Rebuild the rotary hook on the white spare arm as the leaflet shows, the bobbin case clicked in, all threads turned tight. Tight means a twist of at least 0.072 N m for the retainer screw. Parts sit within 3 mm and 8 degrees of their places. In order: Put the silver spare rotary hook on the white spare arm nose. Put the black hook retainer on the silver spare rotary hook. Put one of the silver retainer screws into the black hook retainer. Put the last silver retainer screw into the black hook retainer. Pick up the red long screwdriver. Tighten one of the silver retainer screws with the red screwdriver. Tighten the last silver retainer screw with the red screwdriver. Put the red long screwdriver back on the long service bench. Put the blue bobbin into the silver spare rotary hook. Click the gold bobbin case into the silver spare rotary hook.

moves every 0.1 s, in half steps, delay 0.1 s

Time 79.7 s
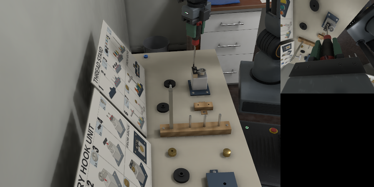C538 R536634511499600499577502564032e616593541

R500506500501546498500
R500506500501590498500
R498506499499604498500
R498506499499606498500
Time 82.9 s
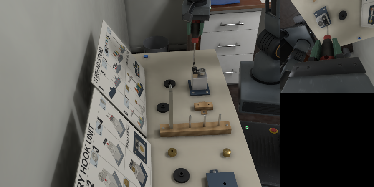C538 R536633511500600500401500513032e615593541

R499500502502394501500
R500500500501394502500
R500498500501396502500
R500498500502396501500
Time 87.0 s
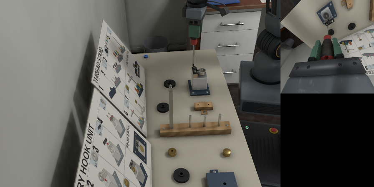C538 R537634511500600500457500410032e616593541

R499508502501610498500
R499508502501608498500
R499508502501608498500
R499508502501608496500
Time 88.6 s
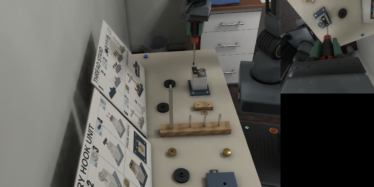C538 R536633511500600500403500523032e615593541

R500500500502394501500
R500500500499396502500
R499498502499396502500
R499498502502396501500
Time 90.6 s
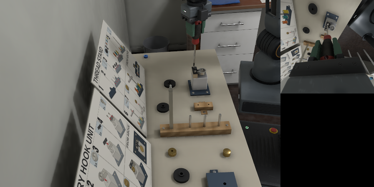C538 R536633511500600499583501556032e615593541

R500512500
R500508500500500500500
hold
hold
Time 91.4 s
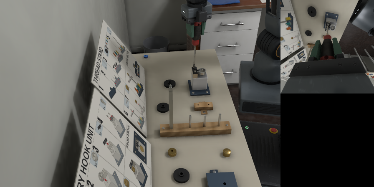C538 R536634511500600499596500527032e616593541

R498508499498608499500
R498508499498608499500
R496508499498608499500
R496508499500606500500
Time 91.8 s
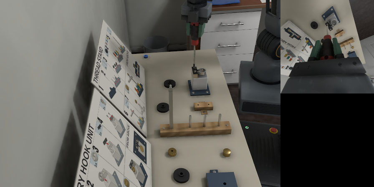C538 R537634511500600500586500450032e616593541

R496508499500606500500
R498508499499608502500
R498508501499608502500
R496508501500608500500
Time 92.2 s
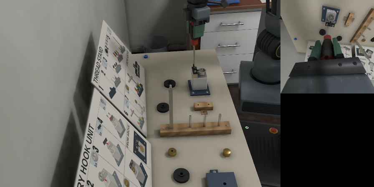C538 R537634511500600500525500403032e616593541

R496508501500608500500
R498508501500608500500
R498508501500608500500
R497508503501608498500
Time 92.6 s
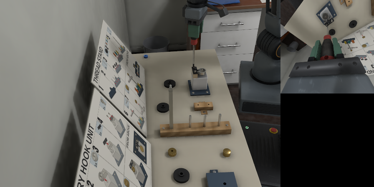C538 R537634511500600499448499415032e616593541

R497508503501606498500
R499508502501606498500
R499508502502608499500
R500508500501608496500
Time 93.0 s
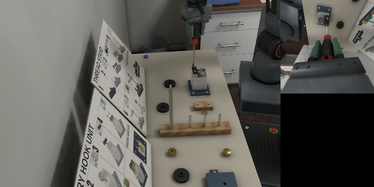C538 R536634511499600499403499477032e616593541

R499508502501608496500
R500508500499608498500
R500508500499606498500
R500508500499598496500
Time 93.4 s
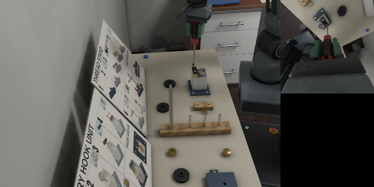C538 R536634511499600500416499554032e616593541

R501500498499564498500
R501492498498516499500
R501490498498460499500
R499496502500418500500
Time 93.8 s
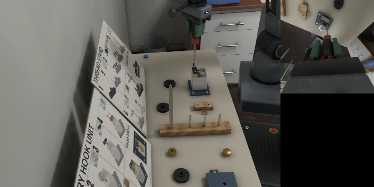C538 R536633511500600500436500577032e616593541

R499500502502400501500
R500500500501396502500
R500498500501394502500
R500498500501396502500
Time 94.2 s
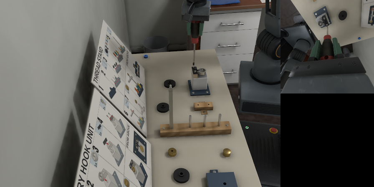C538 R536633511500600500401500513032e615593541

R500500500501396502500
R500500500502396501500
R500500500502396501500
R500500500502394501500
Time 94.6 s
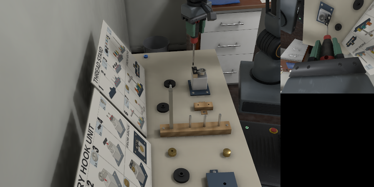C538 R536633511500600501421500438032e615593541

R500500500501394502500
R500498500499396502500
R500498500500396500500
R500500500502396501500
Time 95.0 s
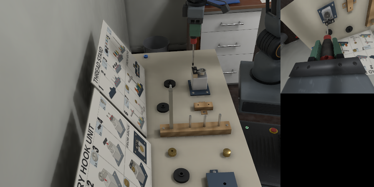C538 R536633511499600500490500401032e616593541

R500500500501396502500
R500500500501396502500
R499500502501394502500
R500500500502394501500
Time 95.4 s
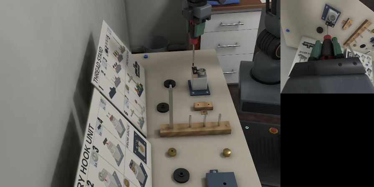C538 R536633511499600500564500423032e616593541

R500498500502394501500
R500500500501394502500
R500500500501396502500
R502498501501396502500
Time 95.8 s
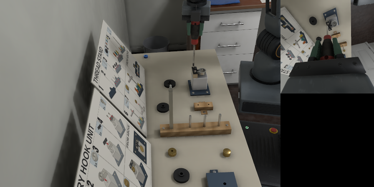C538 R536633511499600500600501492032e616593541

R500500500502396501500
R500502500502402501500
R500508500500438500500
R500514500
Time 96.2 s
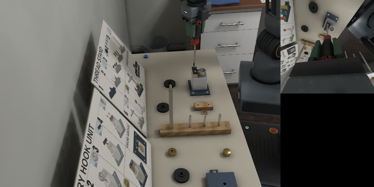C538 R536634511500600500580500560032e615593541

R499510502
R500508500500500500500
hold
hold
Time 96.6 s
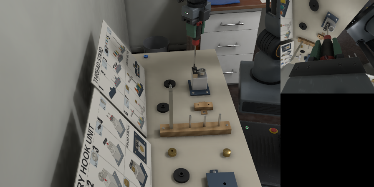C538 R536634511499600499577501564032e616593541

R498508499500546500500
R498508499499590498500
R498508499499604498500
R498508499499608498500
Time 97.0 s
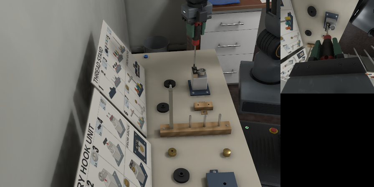C538 R537634511500600499596501527032e616593541

R498508499498608499500
R496508499498608499500
R496508499500608500500
R496508499500608500500
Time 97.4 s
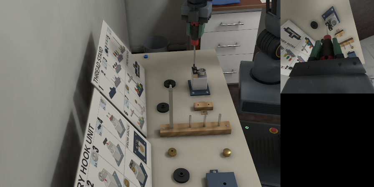C538 R537634511500600500587500450032e616593541

R496508499498608499500
R496508501498606499500
R498508501500606500500
R498508501500608500500
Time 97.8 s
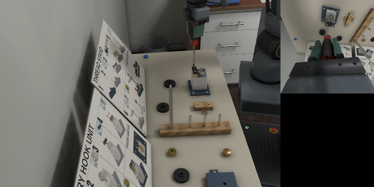C538 R537634511500600499525499403032e615593541

R498508501500608500500
R498508501502608501500
R498508501502608499500
R498508501501606498500
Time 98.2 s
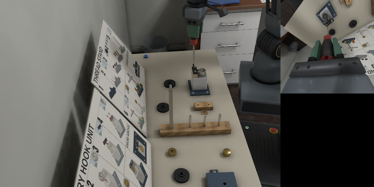C538 R537634511500600499447499415032e616593541

R499508502501606498500
R499508502501606498500
R499510502501608496500
R499510502501610496500
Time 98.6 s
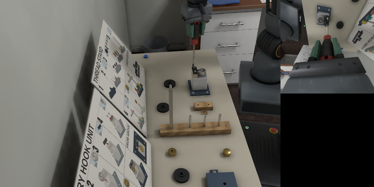C538 R536634511499600499403499477032e616593541

R499510502501608496500
R499510502501608496500
R500510500502608494500
R502508501502600494500
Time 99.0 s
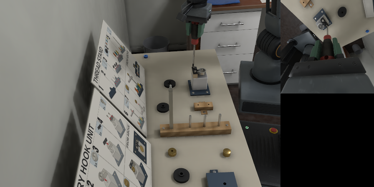C538 R536634511499600499416500554032e616593541

R502500501501564496500
R502494501501516496500
R500492500500460500500
R500496500499418502500
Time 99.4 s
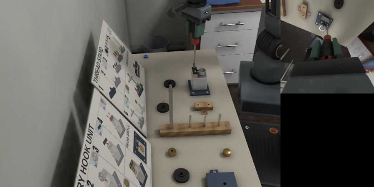C538 R536634511500600500436500577032e615593541

R499498502501400502500
R499500502502394501500
R500498500502396501500
R500498500501396502500
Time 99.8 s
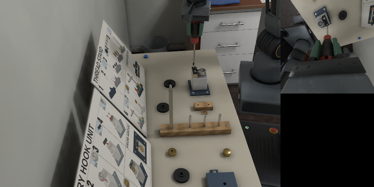C538 R536633511500600500401500512032e615593541

R500500500501396502500
R500500500502394501500
R500500500502396501500
R500500500500394500500
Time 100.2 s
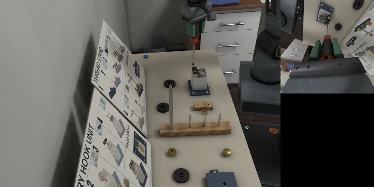C538 R536633511500600501421500438032e615593541

R500498500499394502500
R500500500501396502500
R500500500501396502500
R500500500502394501500
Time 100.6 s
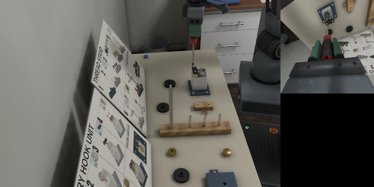C538 R536633511499600500489500401032e616593541

R499500502502394501500
R500500500501394502500
R500498500501396502500
R502498501501394502500
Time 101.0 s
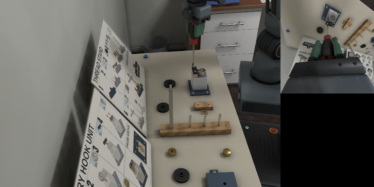C538 R536633511499600500563500423032e616593541

R500500500502394501500
R500500500502394501500
R500500500501396502500
R500500500501396502500
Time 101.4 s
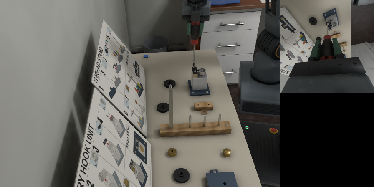C538 R536633511499600500600501492032e616593541

R500500500501394502500
R500502500502402501500
R502508501500440500500
R500514500500480500500
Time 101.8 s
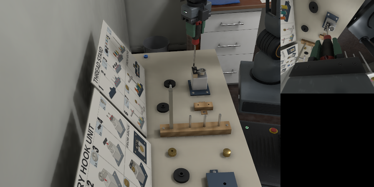C538 R536634511499600500580501560032e616593541

R499510502500496500500
hold
hold
hold
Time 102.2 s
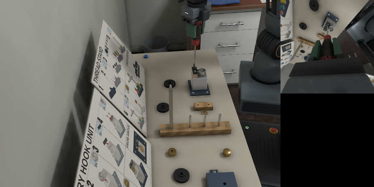C538 R536634511499600499577501564032e616593541

R498510499501546498500
R498510499501590498500
R498510499501606498500
R498510499499606498500
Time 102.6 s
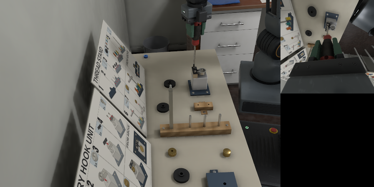C538 R536634511499600499596501527032e616593541

R498510499499608498500
R498510499499606498500
R499510498499606498500
R499510498498608499500
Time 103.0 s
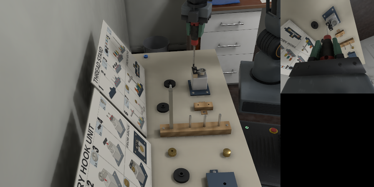C538 R537634511499600500587501450032e616593541

R499510498498608499500
R496510499496608499500
R496510499496608499500
R497510497496606499500
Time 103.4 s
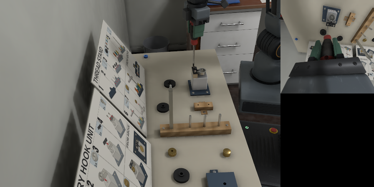C538 R537634511500600501524501403032e616593541

R497510497498608501500
R497510497498608501500
R497510497498608501500
R497510497496606499500
